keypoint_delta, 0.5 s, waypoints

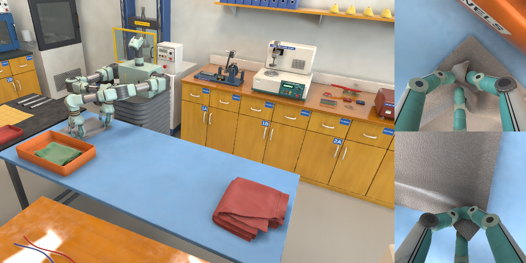R -579 905 1632, -19 97 -15, 85 24 48, 0, tips 0 -3 145, 5 4 147, -8 8 148. L -703 917 1483, 0 100 0, -79 0 -61, 21, tips 0 20 147, 15 -9 146, -16 -10 147. Base. Camera 940, 3 50 87, 100 -5 0

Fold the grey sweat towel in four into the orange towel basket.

R500500500458488476543512525t500530476i463477458m538475460 L499500492484499485520499513t500509500i510494501m486494499 B500501500
